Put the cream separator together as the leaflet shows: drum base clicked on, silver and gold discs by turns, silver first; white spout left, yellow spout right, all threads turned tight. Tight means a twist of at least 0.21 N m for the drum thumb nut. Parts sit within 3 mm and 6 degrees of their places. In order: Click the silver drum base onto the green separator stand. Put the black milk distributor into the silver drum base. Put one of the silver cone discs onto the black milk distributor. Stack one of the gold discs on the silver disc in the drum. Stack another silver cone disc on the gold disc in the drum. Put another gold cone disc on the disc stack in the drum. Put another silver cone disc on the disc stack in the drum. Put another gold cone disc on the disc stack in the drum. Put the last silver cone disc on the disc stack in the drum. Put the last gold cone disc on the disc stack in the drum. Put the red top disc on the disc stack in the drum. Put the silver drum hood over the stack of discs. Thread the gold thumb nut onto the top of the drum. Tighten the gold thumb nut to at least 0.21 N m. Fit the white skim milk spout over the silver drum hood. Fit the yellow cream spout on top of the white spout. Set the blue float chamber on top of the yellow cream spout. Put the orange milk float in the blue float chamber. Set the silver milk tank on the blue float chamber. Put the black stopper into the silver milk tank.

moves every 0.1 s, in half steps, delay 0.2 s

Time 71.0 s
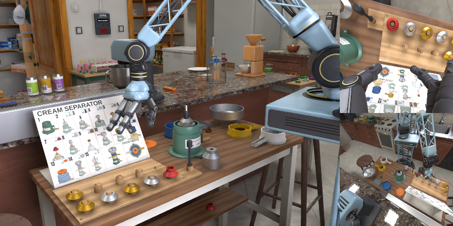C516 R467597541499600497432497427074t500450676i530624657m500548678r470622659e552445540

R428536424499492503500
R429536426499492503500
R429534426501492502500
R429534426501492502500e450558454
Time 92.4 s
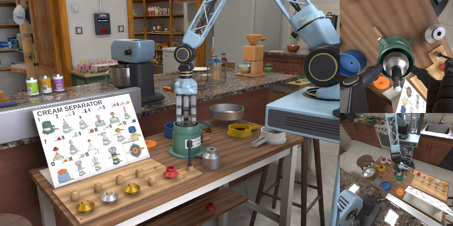C516 R515603591500600496496496400072t500452676i530623659m500547678r470622660e578439573

Rr500503497
R500496500r500503497
R500478500r500503497
R499456498r500503497
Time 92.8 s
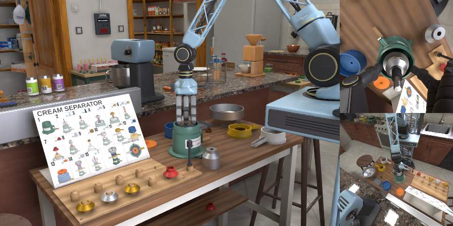C516 R515603591500600496496496400073t500451676i530625657m500547678r470620661e578439573

R496432489r500506494
R489416476
R476416458
R466430440
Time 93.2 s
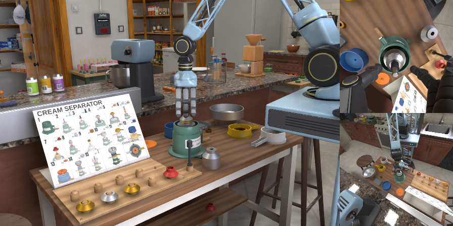C516 R514593590500600496496496400073t500451676i530624657m500547678r470618663e583435569

R458470424
R452510415
R450536414
R450544414
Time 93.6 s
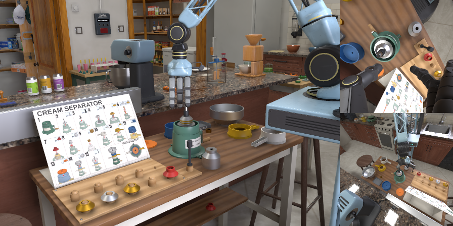C516 R507582576500600496496496400073t500451676i530625657m500547678r470619662e586429560

R454544414
R454544414e439526473
R452544413e437526467
R452546413
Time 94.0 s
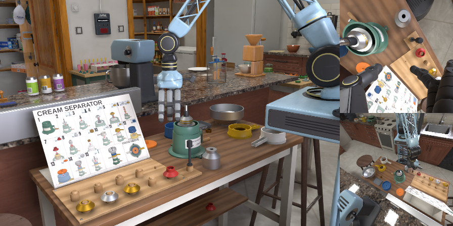C516 R498590561501600496495496400073t500451676i530625657m500547678r470619662e574434556

R452544415
R454544414
R452544415
R454544413
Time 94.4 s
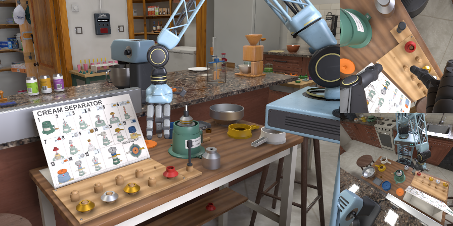C516 R487601540501600496495496400073t500451676i530625657m500547678r470619662e561440549

R452544413
R452544413501500502500
R452544415
R455544416
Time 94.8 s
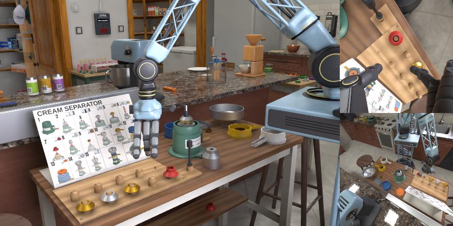C516 R476610522501600496495497400073t500451676i530625657m500547678r470619662e548449541

R456542418
R458540424
R469534443
R481526466
